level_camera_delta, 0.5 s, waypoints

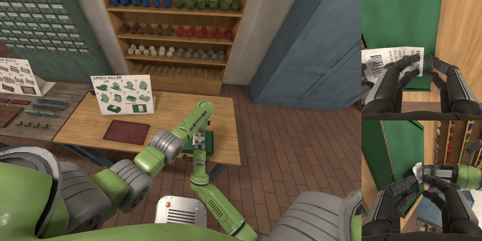R 110 746 342, 11 41 91, 5 -91 40, 10, tips 18 -17 146, 18 9 144, -18 9 144, -18 -17 146. L 124 776 439, 0 100 0, 12 0 99, 6, tips 19 11 147, 18 -11 147, -18 -11 147, -18 11 147. Base. Camera 868, 0 82 57, 100 0 0

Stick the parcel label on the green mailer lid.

R500500497500500500521t500494500i500514502m500515502r500496501 L497509498500500500504t499503501i500499501m500500501r500503501 B500500500
